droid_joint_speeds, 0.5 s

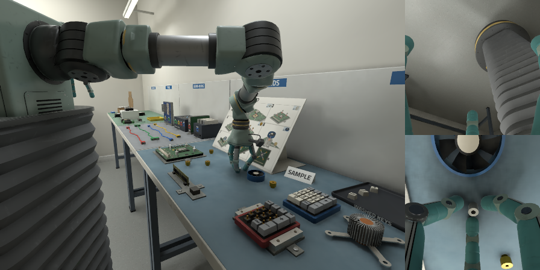R joints 68 96 -94 98 -113 75 67, 287 -602 16, 0 0 -100, -9 100 0, 26, tips 0 -21 146, 18 10 146, -18 10 146. L joints 108 27 -88 106 -112 118 -50, 444 90 283, 0 0 -100, 0 -100 0, 142, tips 0 82 147, 71 -41 147, -71 -41 147. Torso joints 376. Base. Camera -410 -476 300, 97 2 -22, 1 -100 -1

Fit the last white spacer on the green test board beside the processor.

[0.00, 0.00, 0.00, 0.00, 0.00, 0.00, 0.00, 0.93, 0.000, 0.018, 0.000, -0.012, -0.006, 0.000, 0.013, -0.006, 0.000, 0.00, 0.00, 0.00, 0.00, 0.00, 0.00, 0.00, 0.00, 0.000, 0.000, 0.000, 0.000, 0.000, 0.000, 0.000, 0.000, 0.000, 0.000, 0.000, 0.000, 0.000]
